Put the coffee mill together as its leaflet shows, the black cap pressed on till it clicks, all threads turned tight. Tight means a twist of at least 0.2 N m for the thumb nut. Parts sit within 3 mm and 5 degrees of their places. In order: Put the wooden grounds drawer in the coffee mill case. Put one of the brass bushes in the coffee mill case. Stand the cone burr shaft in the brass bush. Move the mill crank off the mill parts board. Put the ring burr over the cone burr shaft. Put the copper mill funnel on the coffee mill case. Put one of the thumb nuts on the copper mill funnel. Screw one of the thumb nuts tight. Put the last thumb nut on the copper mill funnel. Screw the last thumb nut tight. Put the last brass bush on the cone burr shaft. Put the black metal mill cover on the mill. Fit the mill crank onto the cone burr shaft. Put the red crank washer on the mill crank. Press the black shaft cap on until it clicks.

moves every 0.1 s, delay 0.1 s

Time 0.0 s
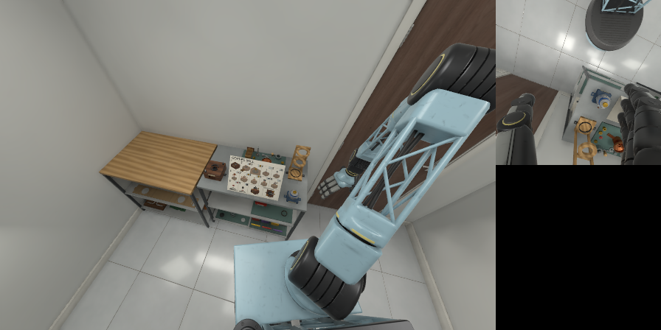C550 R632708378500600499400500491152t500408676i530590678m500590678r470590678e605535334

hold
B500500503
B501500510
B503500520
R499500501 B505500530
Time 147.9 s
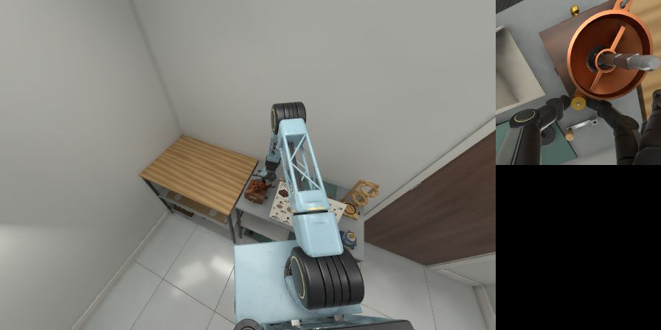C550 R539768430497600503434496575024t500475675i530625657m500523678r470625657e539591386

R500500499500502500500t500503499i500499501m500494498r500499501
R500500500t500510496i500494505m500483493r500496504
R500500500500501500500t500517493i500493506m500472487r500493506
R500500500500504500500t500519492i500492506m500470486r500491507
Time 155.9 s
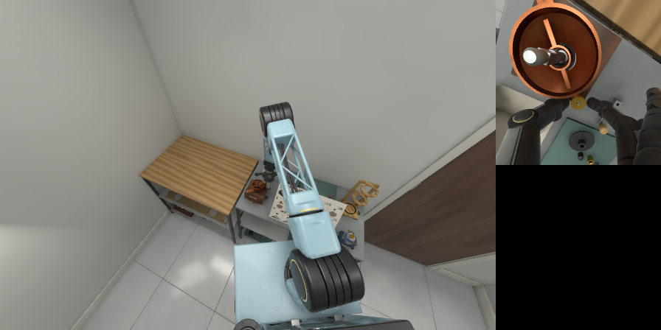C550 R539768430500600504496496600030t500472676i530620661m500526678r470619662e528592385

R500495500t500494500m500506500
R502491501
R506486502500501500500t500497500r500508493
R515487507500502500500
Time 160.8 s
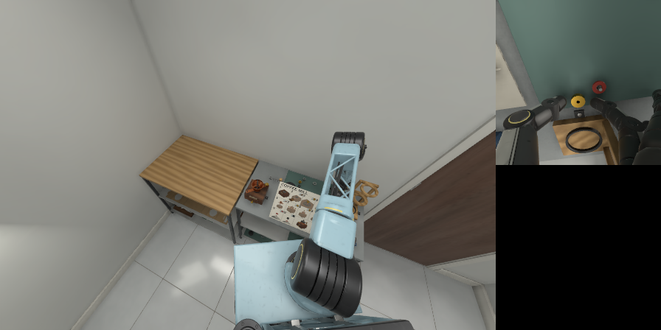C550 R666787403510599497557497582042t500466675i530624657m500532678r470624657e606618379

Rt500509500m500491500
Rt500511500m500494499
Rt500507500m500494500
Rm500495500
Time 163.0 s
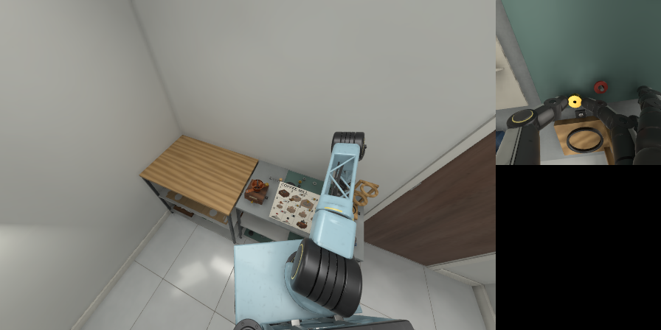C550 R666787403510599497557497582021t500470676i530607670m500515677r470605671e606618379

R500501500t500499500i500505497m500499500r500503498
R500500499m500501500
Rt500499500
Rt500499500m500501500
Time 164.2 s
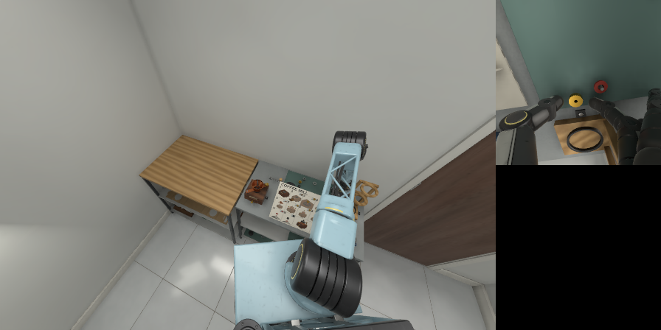C550 R666787402511599498557496582046t500460675i530622660m500529678r470620661e606617378

R498502497t500498501r500503497
Rr500503497
R499503499t500499501r500505496
hold
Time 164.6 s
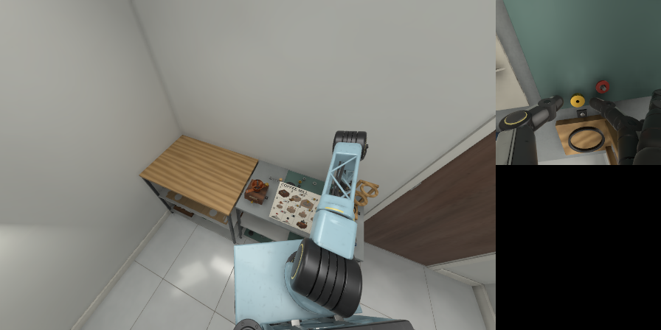C550 R665787401511599498557496582046t500461675i530624657m500530678r470621660e607617378

Rr500503497
Rt500498501
hold
Rt500499502
hold
Rt500500501m500499500
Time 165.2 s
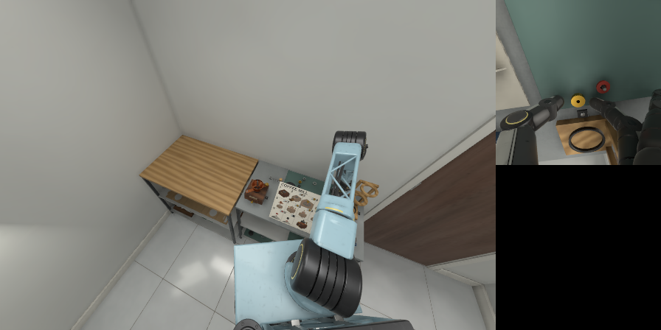C550 R665787401510599497557496582045t500462676i530624657m500530678r470625657e606617379

R500502500t500504500m500495500
R500501500t500506500
R500500500
Rt500506500m500499500
Rt500506499
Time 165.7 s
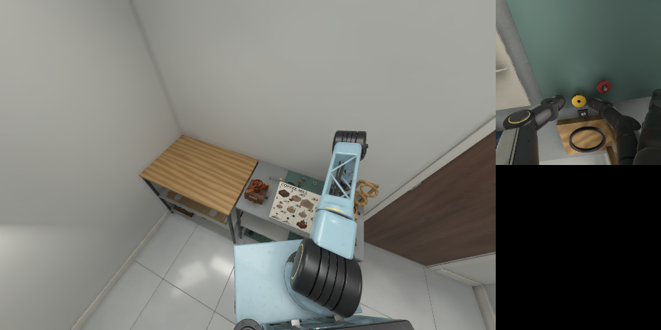C550 R665787401510599497557497582037t500465676i530624657m500526678r470625657e606617379

Rt500503499m500498499
Rt500505498i500498502m500493498r500496503
Rt500506498i500493506m500489497r500493506
Ri500492507r500493506
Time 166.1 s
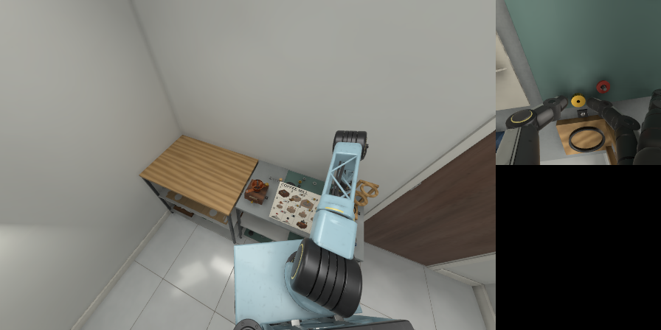C550 R665787401511599498557496582031t500470675i530624658m500523677r470624658e607617378

Rt500505499i500492507m500495498r500492506
Rt500500501i500506495m500509502r500506495
Rt500498502i500506494m500512503
R500500500499501500500t500495502m500514503
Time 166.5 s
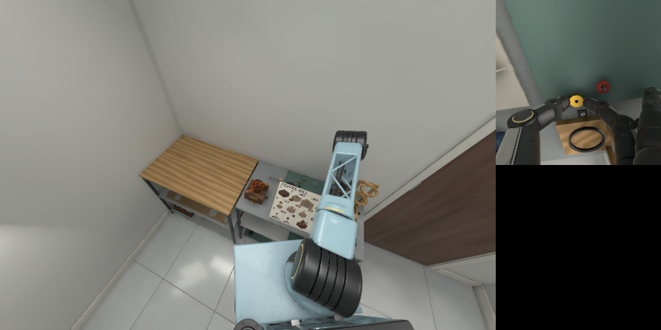C550 R665787401511599498557496582023t500473675i530617664m500519676r470617663e607617378

R500500500498501501500t500496501i500505496m500506501
Ri500505496m500501500
Rt500499500
R500500500i500503497m500498500
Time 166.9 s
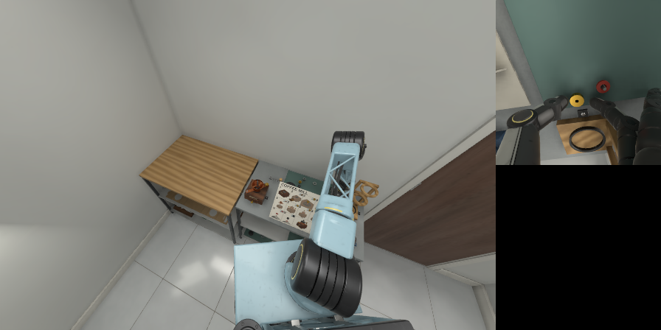C550 R665787401510599496557498582038t500469676i530622660m500530679r470625657e605618379

hold
hold
hold
R499500500
R498500500
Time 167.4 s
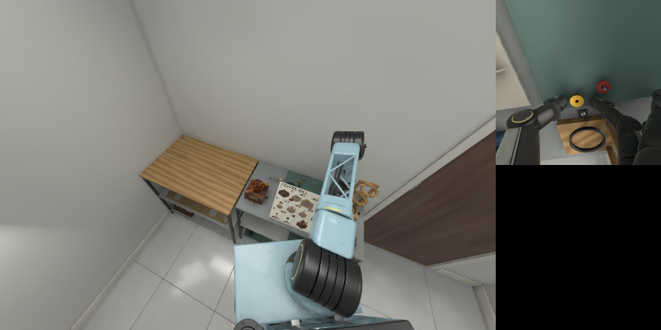C550 R665787401510599496557498582036t500469676i530624657m500529679r470625657e605618379

hold
hold
hold
Rt500504500m500495500
Rt500506500m500494500
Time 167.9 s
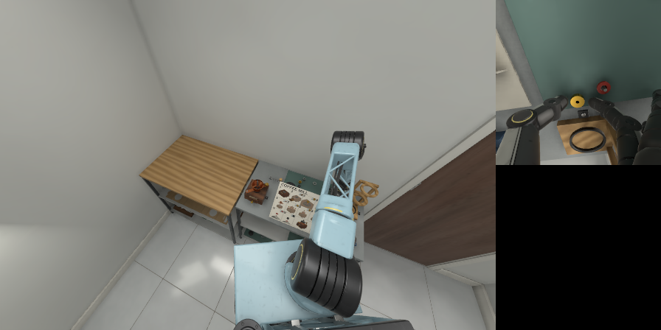C550 R664787401510599496557498582036t500469676i530625657m500528679r470625657e605618379

Rm500494500
Rt500506500m500494500
Rt500506500m500495500
Rt500504499i500499501m500494498r500499501
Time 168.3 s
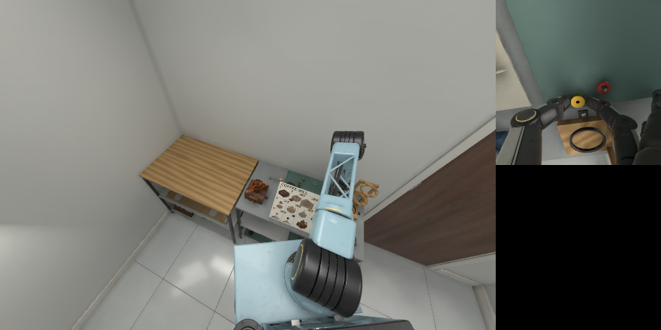C550 R664787401510599496557498582023t500475676i530625657m500522679r470625657e605618379

Rt500506498i500494505m500490496r500495504
Rt500508497i500493506m500487495r500493506
Ri500492506m500489496r500493506
Rt500508497i500492506m500488496r500492506
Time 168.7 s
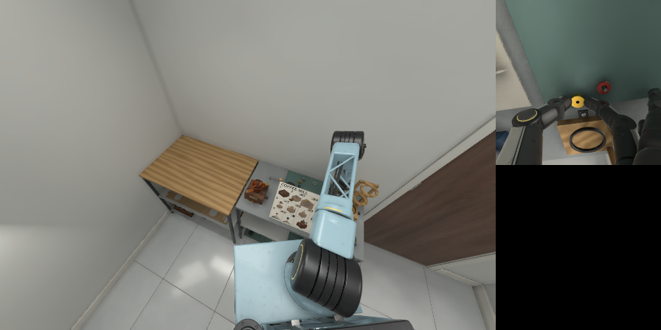C550 R664787401510599496557498582020t500476676i530619662m500520678r470620661e605618379

Rt500508497i500492506r500492506
Ri500492505r500492506
Ri500492505m500488495r500492505
R500499500i500492505m500488496r500492505
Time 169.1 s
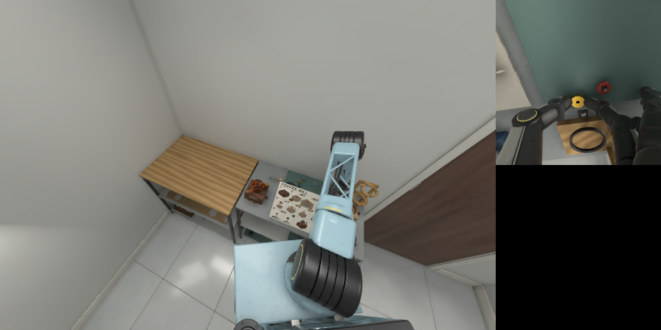C550 R664787401510599496557498582020t500477676i530609668m500520678r470611668e605618379

R500497500t500507497i500492505m500489496r500493504
R500493500i500492505r500493504
R500490500i500493504m500490497r500494503
R499490500t500507498
